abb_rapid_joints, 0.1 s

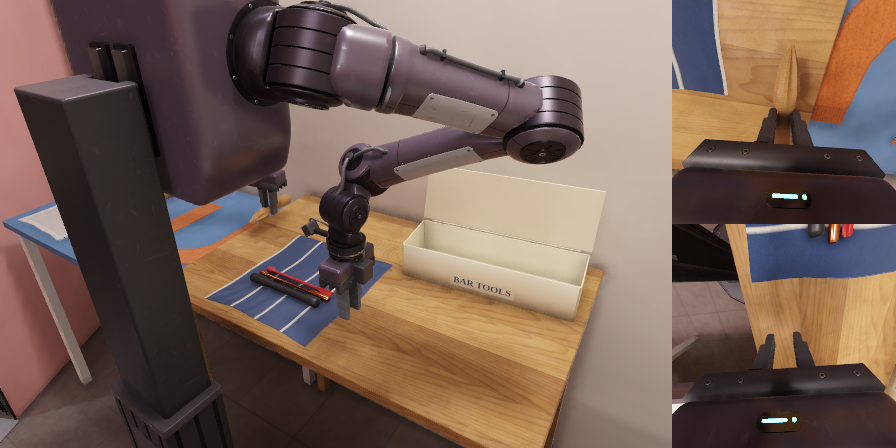R joints 66 48 -120 132 -61 -44 75, 194 -164 97, 0 0 -100, 100 4 0, 26. L joints 80 51 -121 85 -51 -3 -47, 460 325 61, 0 0 -100, -13 99 0, 20. Torso joints 929. Base. Camera -359 -604 659, 68 56 -48, 62 -78 -5
T_ROB_R: MoveAbsJ [66.1,48.0,-120.2,132.4,-61.3,-43.7,74.9], vmax, fine, tool0;
T_ROB_R: g_MoveTo 25.7;
T_ROB_L: MoveAbsJ [80.5,50.6,-121.1,85.0,-51.1,-3.2,-47.4], vmax, fine, tool0;
T_ROB_L: g_MoveTo 20.1;
Set_torso [929.0];
Set_base [0.0,0.0,0.0];

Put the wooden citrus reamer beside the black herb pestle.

T_ROB_L: MoveAbsJ [80.3,50.9,-120.7,86.1,-51.3,-3.9,-45.6], vmax, fine, tool0;
T_ROB_L: g_MoveTo 0.6;
